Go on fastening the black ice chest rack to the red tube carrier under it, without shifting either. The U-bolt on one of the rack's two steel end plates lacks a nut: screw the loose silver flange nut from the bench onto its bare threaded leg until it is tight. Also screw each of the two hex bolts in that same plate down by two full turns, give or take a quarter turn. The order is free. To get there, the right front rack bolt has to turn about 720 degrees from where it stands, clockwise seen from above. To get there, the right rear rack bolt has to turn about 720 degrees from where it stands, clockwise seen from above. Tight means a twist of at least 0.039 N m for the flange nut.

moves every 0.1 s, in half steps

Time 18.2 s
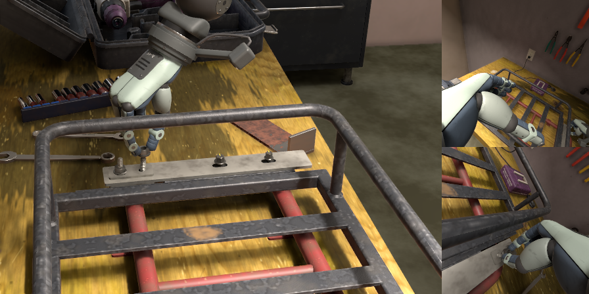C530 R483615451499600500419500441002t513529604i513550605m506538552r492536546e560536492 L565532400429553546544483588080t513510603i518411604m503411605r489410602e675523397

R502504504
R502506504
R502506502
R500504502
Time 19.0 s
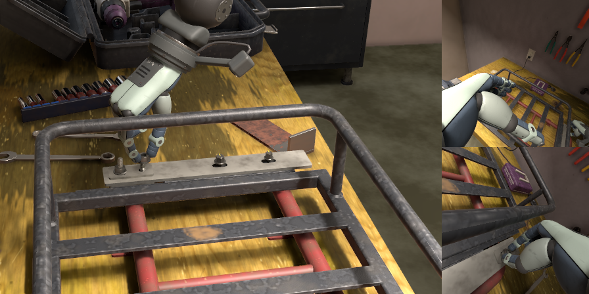C530 R483618451500600500419500441002t513529604i513550605m506538552r492536546e560537492 L565532400429553546544483588080t513510603i518411604m503411605r489410602e675523397

R500504502
R502504504
R502504504
R502504502t500510497
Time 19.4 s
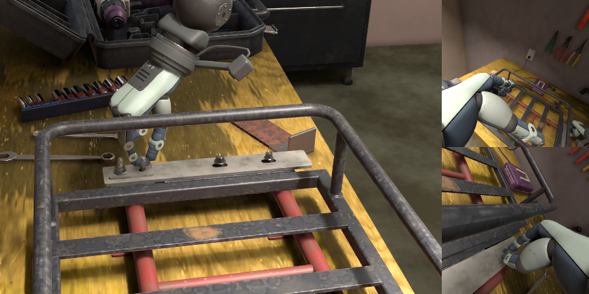C530 R483619451500600500419500441002t513529604i513550605m506538552r492536546e559538492 L565532400429553546544483588080t513510603i518411604m503411605r489410602e675523397

R502504502
hold
hold
hold
Rt501504499i501496499m500500501r500500501
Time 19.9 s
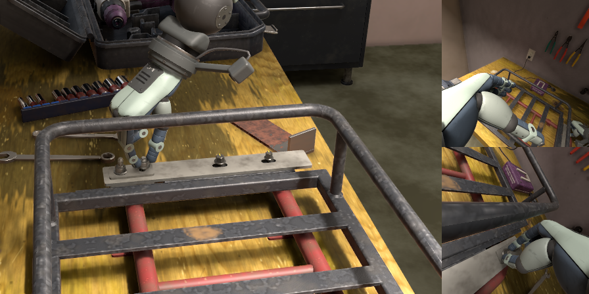C530 R483620451499600500419500441002t513529604i513550605m506538552r492536546e559538492 L565531400429553546544483588080t513510603i518411604m503411605r489410602e675523397

Rt500496500i500504500m500500502
Rt499495500i501505500r500499502
Rt495497500i504503500m500500502r500499502
Rt491501500i508499500m500500502
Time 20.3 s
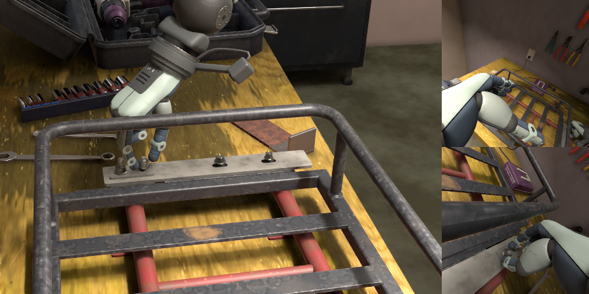C530 R483620451500600500419500441009t510525604i516554605m506538555r492535549e559538492 L565532400429553546544483588080t513510603i518411604m503411605r489410602e675523397

Rt490504500i509496500r500500502
Rt493506500i506495500m500500502
Rt500507499i501493499
Rt506509499i497491498
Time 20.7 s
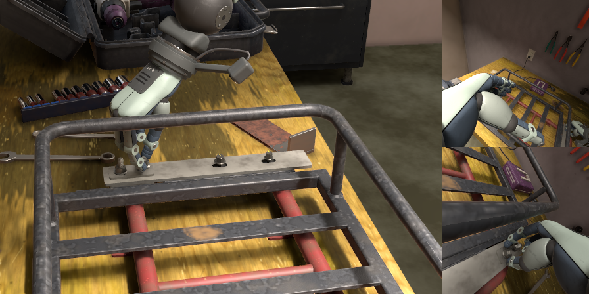C530 R483620451500600500419500441001t502530604i523548605m506538557r492535550e559538492 L565532400429553546544483588080t513510603i518411604m503411605r489410602e675523397

Rt508510498i495490497
Rt508506499i496494498r500500501
hold
Rt508506499i497494498
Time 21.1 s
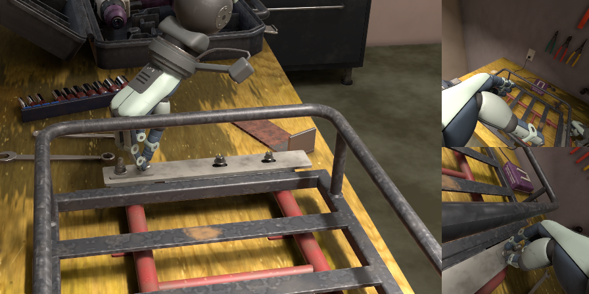C530 R483620451500600500419500441000t506531605i520547605m506538557r492535551e559538492 L565532400429553546544483588080t513510603i518411604m503411605r489410602e675523397

Rt508507498i497493497m500500501
Ri497493497
Rt508508497i497492497
Rt507509497i497491497
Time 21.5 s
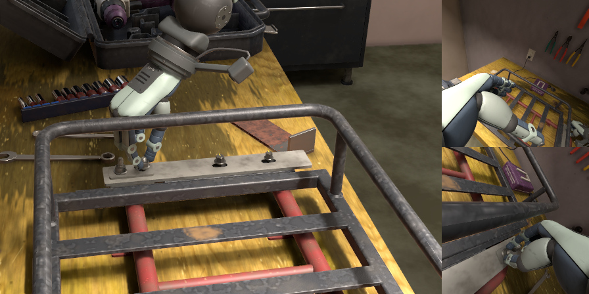C530 R483620451499600500419500441002t510529605i517549606m505538558r492536551e559538492 L565532400429553546544483588080t513510603i518411604m503411605r489410602e675523397

hold
Rt505510496
Rt502499499i499501499
Rt501496499i498504499
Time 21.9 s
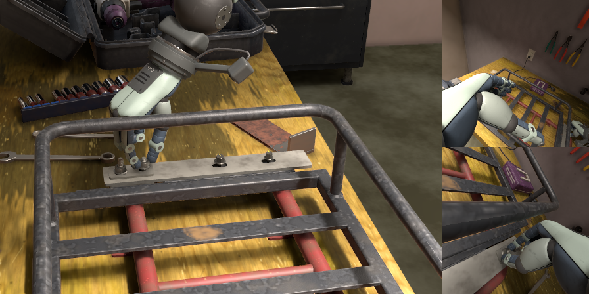C530 R483620451499600500419500441003t513528605i514550606m506538558r492536551e559538492 L565532400429553546544483588080t513510603i518411604m503411605r489410602e675523397

Rt500496500
Rt497497500i502503500
Rt493500500i507500500
Rt489503500i510497500
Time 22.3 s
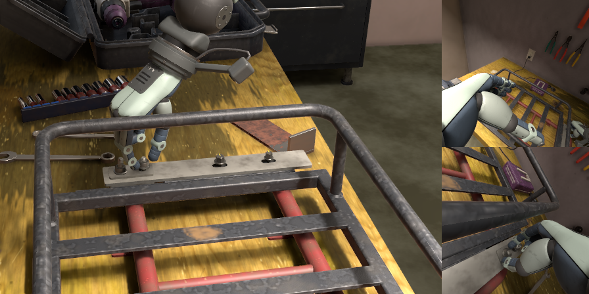C530 R483620451500600500419500441008t509525604i518553605m506538558r492536551e559538492 L565531400429553546544483588080t513510603i518411604m503411605r489410602e675523397

Rt490505500i509495500
Rt496507500i503494500
Rt504509499i498492498
Rt508510498i495490497
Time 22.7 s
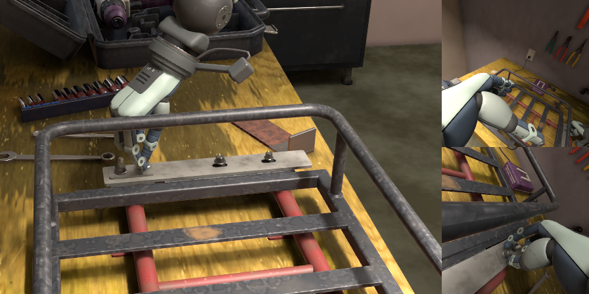C530 R483620451500600500419500441000t503532604i523547605m506538558r492536551e559538492 L565532400429553546544483588080t513510603i518411604m503411605r489410602e675523397

Rt509506499i496493498
hold
Rt508505499i497494498
Ri496493497
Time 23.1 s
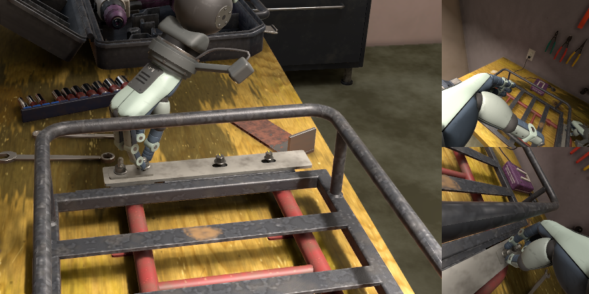C530 R483620451499600500419500441000t507531605i520547606m506538558r492536551e559538492 L565532400429553546544483588080t513510603i518411604m503411605r489410602e675523397

Rt507507498
Rt507508497i496492496
Rt507509497
Rt507510497i498491497
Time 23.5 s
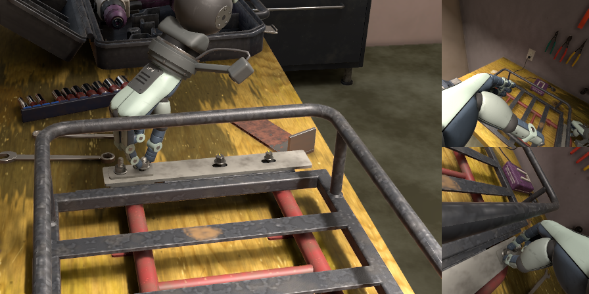C530 R483620451500600500419500441002t511529605i515549605m506538558r492536551e559538492 L565532400429553546544483588080t513510603i518411604m503411605r489410602e675523397

hold
Rt503500499i499500500
Rt501497499i499502499
Rt501496499i499504499
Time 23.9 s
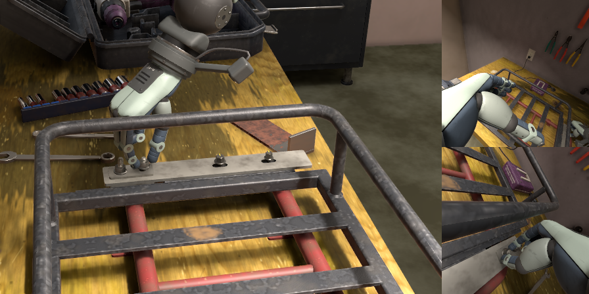C530 R483620451499600500419500441005t513527605i513551605m506538558r492536551e559538492 L565532400429553546544483588080t513510603i518411604m503411605r489410602e675523397

Rt499497500i501503500
Rt494499500i505502500
Rt490502500i509498500
Rt489505500i509495500
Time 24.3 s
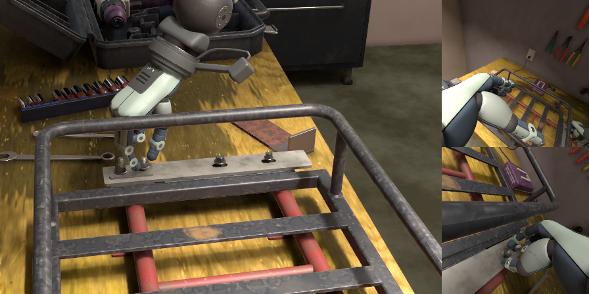C530 R483620451500600500419500441008t508525604i518553605m506538558r492536551e559538492 L565531400429553546544483588080t513510603i518411604m503411605r489410602e675523397

Rt494506500i506494500
Rt501508500i500493499
Rt507510499i496491498
Rt508510498i495490497
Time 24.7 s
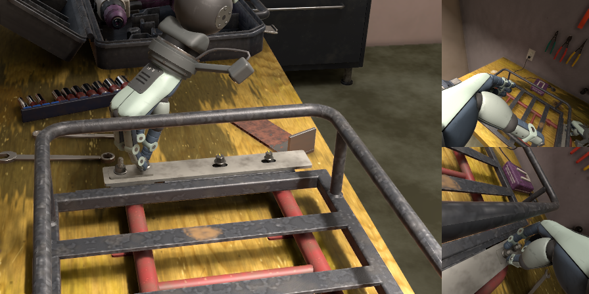C530 R483620451500600500419500441000t505533605i522546605m506538558r492536551e559538492 L565532400429553546544483588080t513510603i518411604m503411605r489410602e675523397

Rt508505499i496494498
Rt508505499
Ri497494497
Rt508507498i497493497
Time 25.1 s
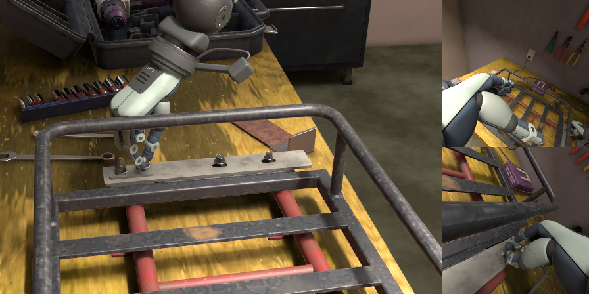C530 R483620451500600500419500441000t507531605i519548605m506538558r492536551e559538492 L565532400429553546544483588080t513510603i518411604m503411605r489410602e675523397

Rt508508497i497493497
Rt508508497i497492497
Rt508509497i497491497
hold
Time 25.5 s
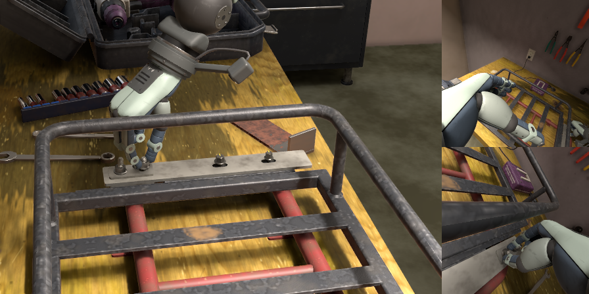C530 R483620451500600500419500441003t512529605i514549606m506538558r492536551e559538492 L565532400429553546544483588080t513510603i518411604m503411605r489410602e675523397

hold
Rt501499499i499501499
Rt501496499i500504499
R502500502t500496499
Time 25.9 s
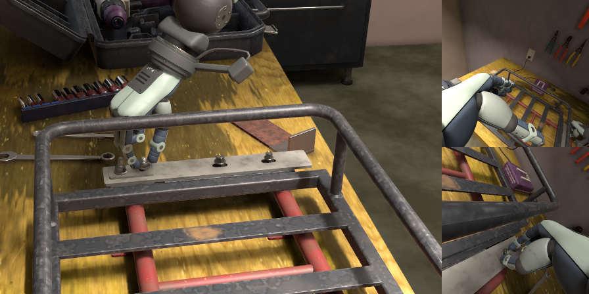C530 R483620451500600500419500441006t514526604i513552605m506538558r492536551e559538492 L565532400429553546544483588080t513510603i518411604m503411605r489410602e675523397

Rt496498500i503503500
Rt491501500i507500500
Rt489504500i510496500
Rt492506500i508494500
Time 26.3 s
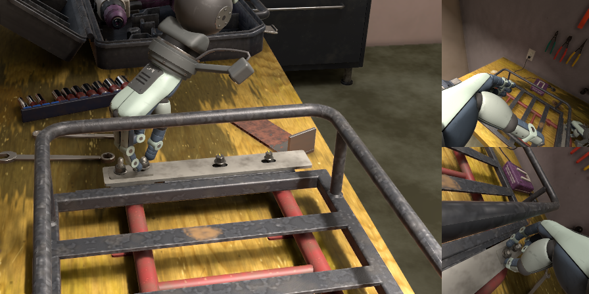C530 R483620451500600500419500441005t504527604i522552605m506538558r492536551e559538492 L565531400429553546544483588080t513510603i518411604m503411605r489410602e675523397

Rt498507500i502494500
Rt504509499i497492498
Rt508510498i495490497
Rt509506499i496493498
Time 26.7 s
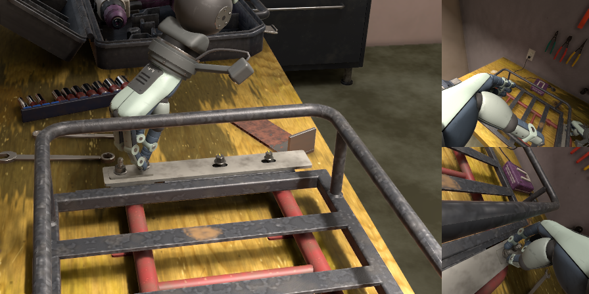C530 R483620451500600500419500441000t504533604i521546605m506538558r492536551e559538492 L565532400429553546544483588080t513510603i518411604m503411605r489410602e675523397

hold
Rt508505499
Rt508506498i497493497
Ri496493497
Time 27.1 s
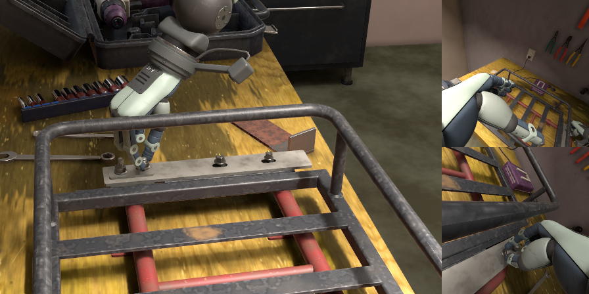C530 R483620451499600500419500441000t507530605i519548606m506538558r492536551e559538492 L565532400429553546544483588080t513510603i518411604m503411605r489410602e675523397

Rt508508497
Rt508509497i497492497
hold
hold
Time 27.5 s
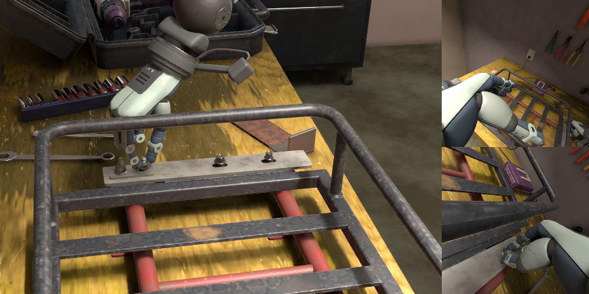C530 R483620451499600500419500441003t511529605i515549606m506538558r492536551e559538492 L565532400429553546544483588080t513510603i518411604m503411605r489410602e675523397

Rt502500500i498500500
Rt502497499i499503499
Rt501496499i499504499
Rt499497499i502503499
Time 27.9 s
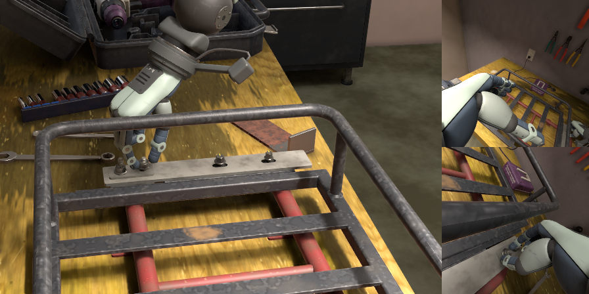C530 R483620451500600500419500441006t514526604i513552605m506538558r492536551e559538492 L565532400429553546544483588080t513510603i518411604m503411605r489410602e675523397

Rt494499500i506501500
Rt490503500i509498500
Rt489505500i509495500
Rt495506500i505494500
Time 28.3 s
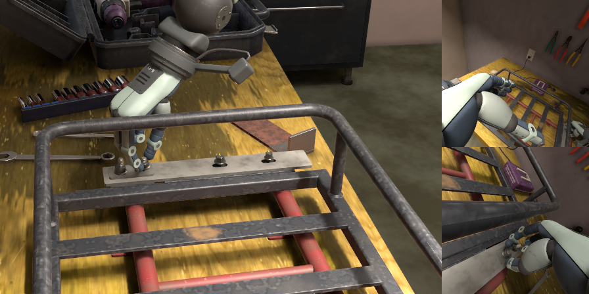C530 R483620451500600500419500441004t503528604i523550605m506538558r492536551e559538492 L565531400429553546544483588080t513510603i518411604m503411605r489410602e675523397

Rt502508500i499492499
Rt507510499i495490498
Rt508510498i495491497
Rt508505499i496494498
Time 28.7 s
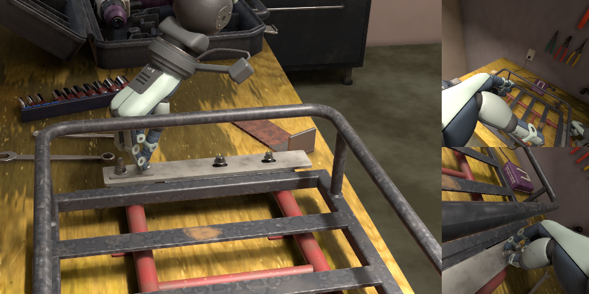C530 R483620451500600500419500441000t505533604i521546605m506538558r492536551e559538492 L565532400429553546544483588080t513510603i518411604m503411605r489410602e675523397

Rt508505499
Rt508506498
Rt508507498i497493497
Rt508508497
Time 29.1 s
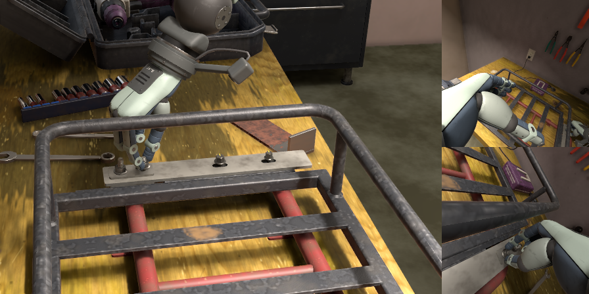C530 R483620451500600500419500441000t507530605i518548606m506538558r492536551e559538492 L565532400429553546544483588080t513510603i518411604m503411605r489410602e675523397

Rt508509497i496492496
Rt508510497
hold
Ri501491497
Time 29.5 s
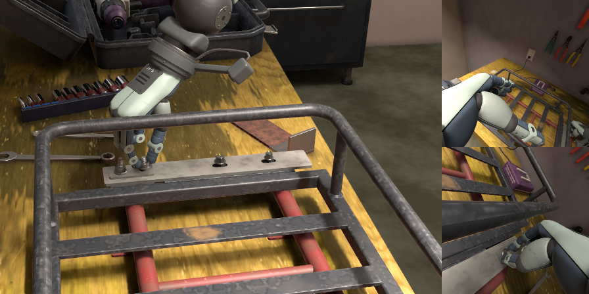C530 R483620451500600500419500441003t512528605i513549605m506538558r492536551e559538492 L565532400429553546544483588080t513510603i518411604m503411605r489410602e675523397

Rt502499499i500502500
Rt501496499i499505500
Rt500496500i500504500
Rt495498500i504502500
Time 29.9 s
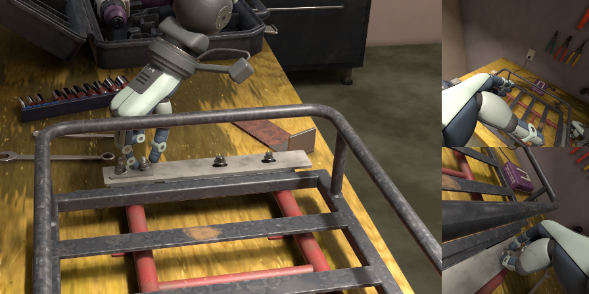C530 R483620451500600500419500441008t513525605i513554605m506538558r492536551e559538492 L565531400429553546544483588080t513510603i518411604m503411605r489410602e675523397

Rt490501500i508499500
Rt489505500i510496500
Rt493506500i507495500
Rt499507499i501493499
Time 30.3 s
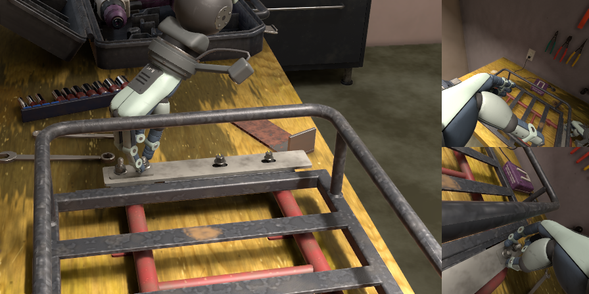C530 R483620451500600500419500441002t502529605i524550605m506538558r492536551e559538492 L565532400429553546544483588080t513510603i518411604m503411605r489410602e675523397

Rt505509499i496491498
Rt508510498i495490497
Rt508506499i496494498
Rt508505499
